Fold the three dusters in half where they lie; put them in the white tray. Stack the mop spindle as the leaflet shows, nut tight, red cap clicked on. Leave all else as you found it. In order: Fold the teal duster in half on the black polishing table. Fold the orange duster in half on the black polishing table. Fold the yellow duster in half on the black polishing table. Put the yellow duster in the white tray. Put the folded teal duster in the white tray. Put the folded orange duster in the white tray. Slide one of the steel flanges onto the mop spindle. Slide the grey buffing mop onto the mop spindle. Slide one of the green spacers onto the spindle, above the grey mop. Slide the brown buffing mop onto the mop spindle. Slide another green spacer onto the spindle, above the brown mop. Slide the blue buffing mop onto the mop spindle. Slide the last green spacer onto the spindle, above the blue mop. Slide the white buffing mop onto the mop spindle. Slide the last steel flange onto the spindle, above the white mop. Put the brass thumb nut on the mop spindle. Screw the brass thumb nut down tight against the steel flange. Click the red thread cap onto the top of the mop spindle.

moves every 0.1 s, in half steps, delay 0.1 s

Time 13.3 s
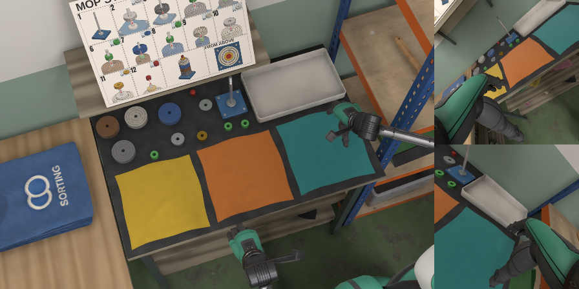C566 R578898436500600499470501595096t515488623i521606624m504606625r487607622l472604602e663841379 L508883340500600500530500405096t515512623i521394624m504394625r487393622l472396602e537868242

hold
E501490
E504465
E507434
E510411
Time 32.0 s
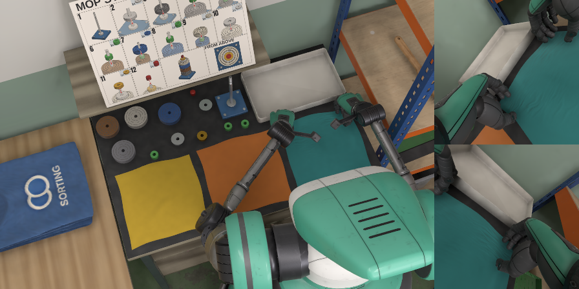C566 R587926459500600501469499595030t515519624i521568626m504559625r488559622l472561610e625875357 L541925447500600501483501402031t515473624i521429626m504424625r488441622l472437610e486871353

Rm500495500r500494500l500494500 Lt504468486i499522493m501511497r500495500l500497500
Rm500495500r500494500l500494500 Lt503471486i499522492m501510497r500499500
Rm500495500r500494500l500494500 Lt502484492i500512496m500508498r500502500l500502500
R500500500500500500500m500495500r500495500l500495499 L499500502500500500500t499516508i501497503m500499503r500505500l500506500
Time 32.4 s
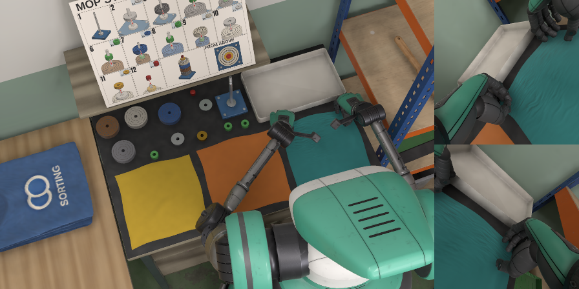C566 R587926459500600501469499595026t515519624i521568626m504552625r488551622l472553610e625875357 L540926447500600501483501402000t516449616i520443623m505435622r488435622l472433610e486871353

Rt500504500r500499500 Lt499515508m500499503r500505500
Rt501508499i500496499m500499499r500505499l501504500 L502500501t499510506i500499502m500501502r500506500l500506500
Rt501508499i500495499r500505499 Lt499501502i500501501m500503501r500506500l500506500
Rt500506500m500499500r500502500l500503500 Lt500498501i500503501m500503501r500506500l500506499
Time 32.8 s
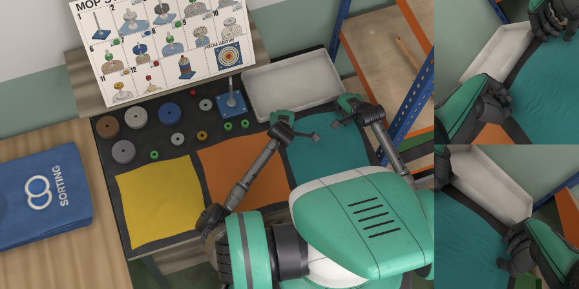C566 R587926459500600501469499595018t515524624i521566625m504549625r488551621l472552609e625875357 L540925447500600501483501402006t515461624i521443625m504436625r488441622l472440610e486871353

Rt501512498i500493499m500497499 Lt500497500i500504500m500504500r500506500l500507499
R500498500t502525492i500486496m501492497r500498500l500499500 L501502498t500495500i500505500m500505500r500506500l501506500
R501492498t504534485i499481493m501489495r500497500l500497500 L501496496t500494500i500506500m500505500r500506500l501505500
R503484497t503525488i499485494r500497500 L501488496t500494500i500506499m500505500r500505499l501504500
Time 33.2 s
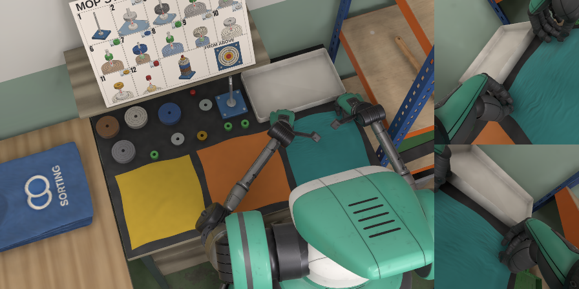C566 R587926459500600501469499595000t517543619i521554623m505544623r487551622l472553609e625875357 L541925447500600501483501402000t515459625i521447626m504441625r487449622l472448609e486871353

R504478493t502518491i499487495r500497500l500496500 L502480494t500495499i500506498m500505500l500502500
R502482492t498490506i501502502m499505503 L500482494t501495499m500505500r500501500
Rt498492506i501501502m499509503r500503500l500503500 L501490496m500505500
R501498498498500499500t498494504i501499501r500503500 Lm500505500
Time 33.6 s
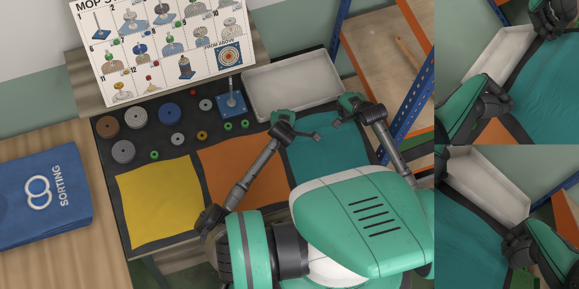C566 R587922458500600501470499595000t517544621i521556625m505543624r487548622l472549609e626875356 L541922445500600501483501402000t513459626i521451625m504447626r487453622l472451609e485872352

Rt498499502i500496500 Lt502498498i500499500m500500499r500496500l500496500
Rt499503501i500496500 Lm500499499
Ri500496500 Lr500497500
Rt501511496i500494498m500497498 Lt502482494i499506498m500503499
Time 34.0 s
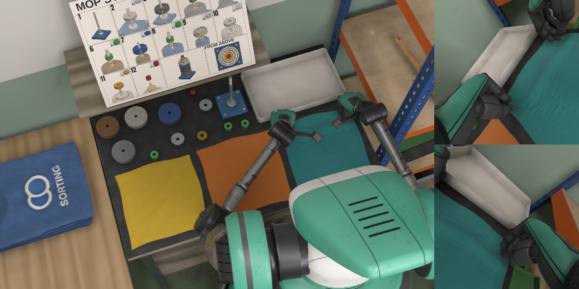C566 R588922458500600500470500595000t515541625i521554625m504550626r487551622l472553609e626875356 L541922445500600501483501402000t514460625i521451625m504448625r487449622l472448609e485872352

Rt503525488i499487494m500493496 Lt502485495i499504498m500503499
Rt501515494i499492497m500496498 Lt502494498i499500499m500501500
Rt501505498i499496498m500499499 Lt502498499i500499500m500499500
Rt500500499i499498499m500501500 Lm500499500
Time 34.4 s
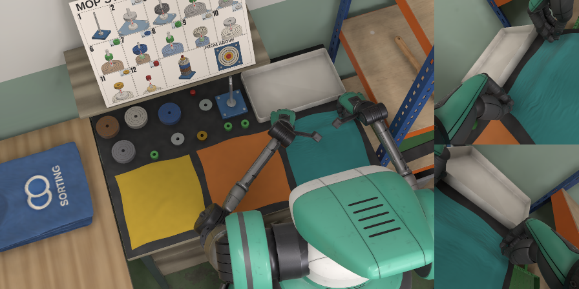C566 R588922458500600500470500595000t515545623i521553626m504549625r487551622l472553609e626875356 L541922445500600501483501402000t513459625i521451625m504449625r487449622l472447609e485872352

Rt500500499i500498499 Lt502495499i501500500m500501500
Rm500499500 Lm500501500
Lt501496499i500499500
Lt501497499i500498500
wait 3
Rt501503500i499497500
hold
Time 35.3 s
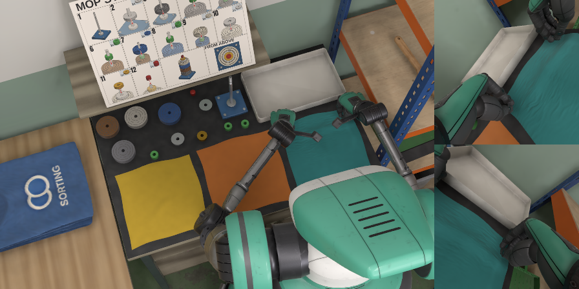C566 R587922458500600500470500595000t515543623i522553625m504549625r487551622l472553609e626875356 L541922445500600501483501402000t513459625i521451625m504449625r487449622l472447609e485872352

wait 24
Rt500503499i500498499 Li501498500
hold
hold
hold
hold
hold
hold
hold
hold
hold
hold
hold
Li500498500
hold
hold
hold
hold
hold
hold
hold
hold
hold
hold
hold
hold
hold
hold
R501500498t500499500i500501500m500504501r500504501l499503501 L501500498t501501500i501492502m500496501r500496501l499497501
Rt500482502i500514502m499519503r499518503l497514503 Lt500518501i502476504m500485502r499482503l497485503
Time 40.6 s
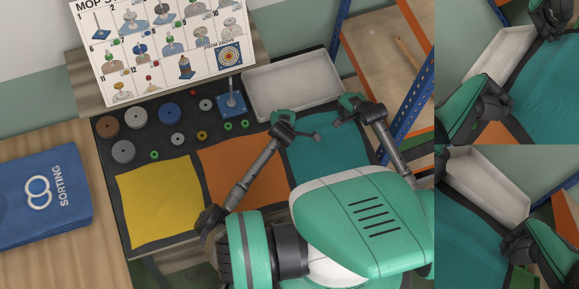C566 R587922458500600500470500595000t515543624i521553626m504550625r487551622l472553609e626875356 L541922445500600501483501402000t513459625i522451625m504449625r487449622l472447609e485872352

R501500496t501469502i501532501m498539502r499535501l498531501 L501500496t501533501i503462502m500466501r499465501l498467500
R501500496t500462499i500534499m501536499r500534499l501530499 L501500496500498500500t501537499i501464500m500466500r500466499l501466497
R502502494t500474498i500523498r501522498l503523496 L503500497i498476497
R502502494i499511498m501509498r501511498l502512496 L503500497i498485497m500489498r501489498l503491497
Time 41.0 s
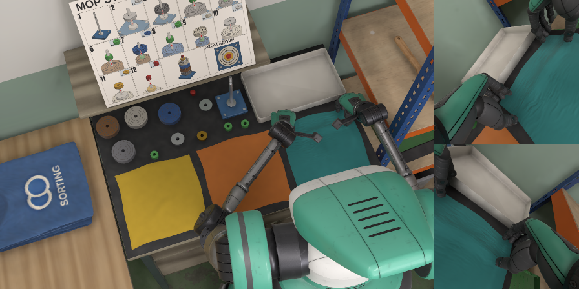C566 R588922457500600500470500595063t515509625i521586627m503588627r487587623l470585610e626875356 L541922445500600501483501401064t515494625i523416629m504414627r487413623l471412609e485872352

R502502494l501507497 L503502497i499490497l501496498
R501500496t500498500 L501502496498498499500t500501500i499497498
R501500496i500501500 L501502496l500499500
R502502494 L503500497500498500500t500499500i499502499l500499500
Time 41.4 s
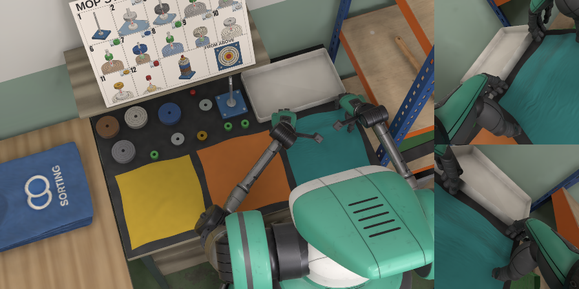C566 R588923456500600500469500595077t515500624i521593625m504593625r487594622l473591608e627875355 L542922444500600500484500401079t515501624i521405626m504407625r487406622l472406607e485872352

R502502494 L503500495i500501500
R501502496 L503500495
R501500496
R502500494 L501500498498498499500
